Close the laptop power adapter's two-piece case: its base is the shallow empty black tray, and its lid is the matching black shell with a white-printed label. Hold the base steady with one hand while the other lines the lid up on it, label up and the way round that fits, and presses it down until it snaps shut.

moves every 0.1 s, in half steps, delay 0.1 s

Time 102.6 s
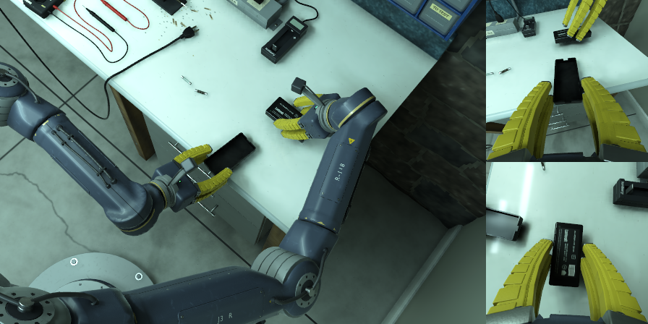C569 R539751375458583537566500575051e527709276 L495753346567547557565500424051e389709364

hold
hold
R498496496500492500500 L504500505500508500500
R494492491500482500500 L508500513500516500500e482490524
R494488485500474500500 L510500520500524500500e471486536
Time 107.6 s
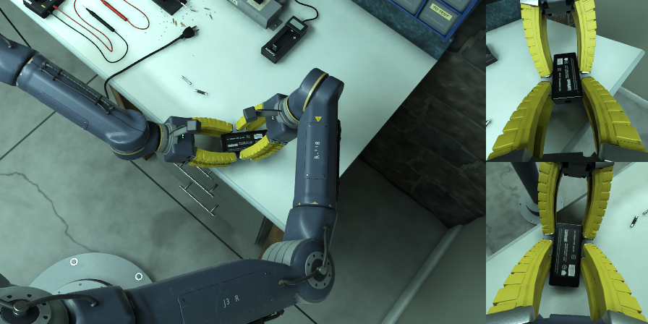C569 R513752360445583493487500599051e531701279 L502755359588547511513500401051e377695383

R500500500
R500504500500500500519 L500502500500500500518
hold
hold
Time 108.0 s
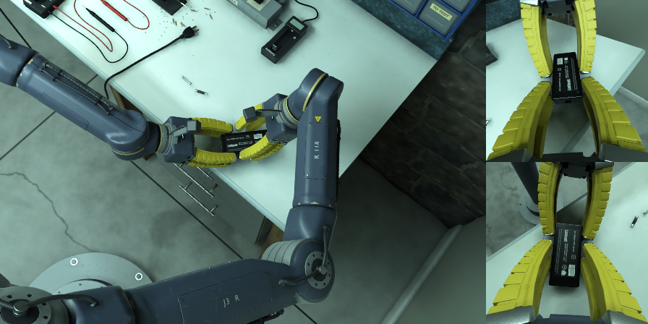C569 R513753360445583492487500599051e531701279 L502756359588547511513500401052e377695383

L500500500
hold
hold
R502498501 L498498499
R509490502 L491490498
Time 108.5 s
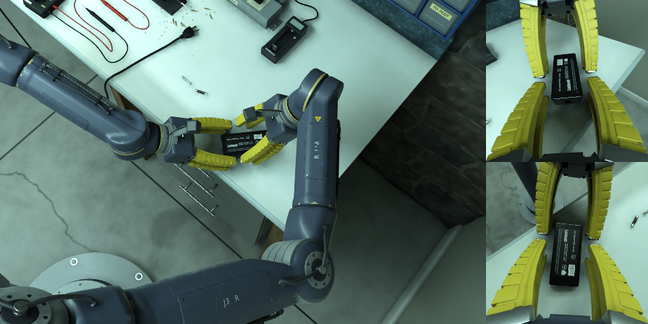C569 R513753360445583493487500599071e531701279 L502756359588547511513500401070e377695383

R519480502500500500503 L481480498500500500504
R532466504 L468466499
R544454505500500500518 L458454496500500500518
R552444507 L449444494e468452536
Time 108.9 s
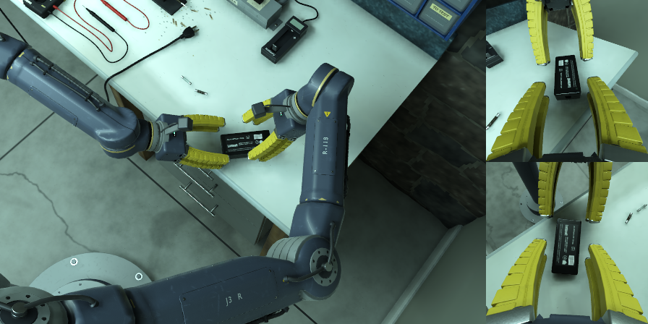C569 R518747361445583493487500599071e533698280 L497750358588546511513500401070e374692386

R554440508500500500522 L446442492500500500524e468448536
R547448508 L454448495e470456530
R534462505 L466462495e477468520
R519480502 L482480497
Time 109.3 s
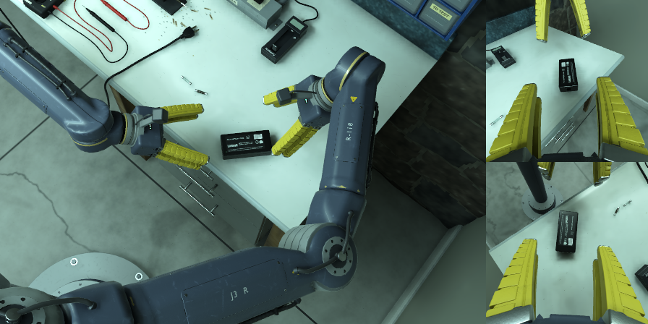C569 R528736362444583493487500599096e537688283 L487738357588546512513500401095e367683393

R507494500
hold
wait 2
L500498500
hold
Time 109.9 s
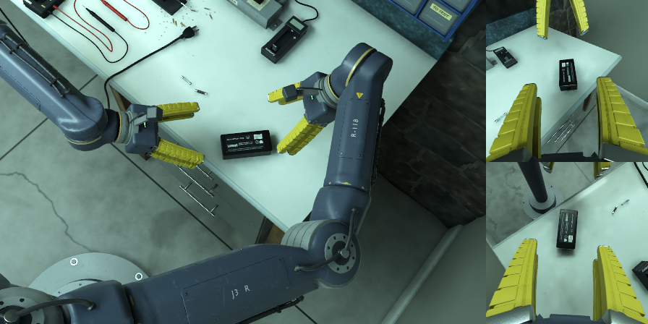C569 R530734362445583493487500599096e538685284 L485737356588546511513500401095e365681395

hold
hold
hold
hold
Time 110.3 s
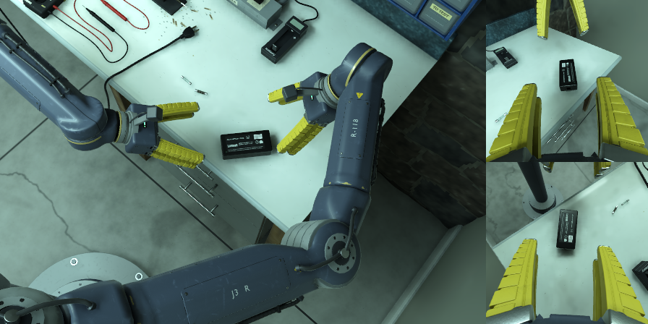C569 R530734362445583493487500599096e538685284 L485737356588546511513500401095e365681395

hold
hold
hold
hold
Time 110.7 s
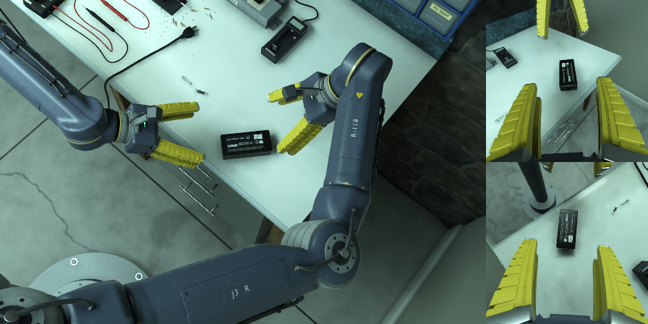C569 R530734362445583493487500599096e538685284 L485737356588546511513500401095e365681395

done
